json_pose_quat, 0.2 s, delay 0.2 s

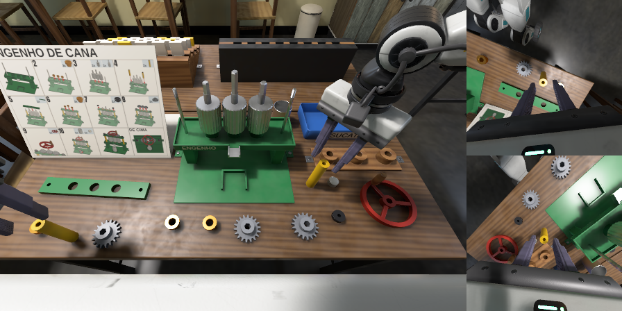R 400 -216 128, 0 0 -100, 76 64 0, 46. L 257 388 138, 0 0 -100, -50 86 0, 46. Base. Head 0 55. Camera 142 0 509, 57 0 -82, 0 -100 0
{"right": {"position": [0.400, -0.216, 0.128], "rotation": [0.002, -0.422, -0.907, -0.001], "gripper": 0.046}, "left": {"position": [0.257, 0.388, 0.138], "rotation": [0.001, 0.261, -0.965, -0.001], "gripper": 0.046}, "base": [0.000, 0.000, 0.000], "head": [0.000, 0.961]}

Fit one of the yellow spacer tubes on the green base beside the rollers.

{"right": {"position": [0.400, -0.216, 0.096]}}
